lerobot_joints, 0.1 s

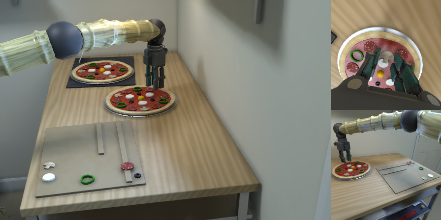R joints 104 -6 64 50 120 80 20, 897 212 63, -2 0 -100, 50 -87 -1, 37. Torso joints 565. Camera 686 -1384 715, 14 89 -44, 99 -16 -1
{"j1.pos": 104.4, "j2.pos": -6.0, "j3.pos": 64.2, "j4.pos": 50.2, "j5.pos": 119.7, "j6.pos": 79.8, "j7.pos": 20.0, "grip.pos": 33, "t1.pos": 565.5}

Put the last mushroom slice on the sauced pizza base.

{"j1.pos": 103.1, "j2.pos": -7.8, "j3.pos": 64.3, "j4.pos": 46.7, "j5.pos": 118.8, "j6.pos": 79.7, "j7.pos": 16.4, "grip.pos": 33, "t1.pos": 565.6}
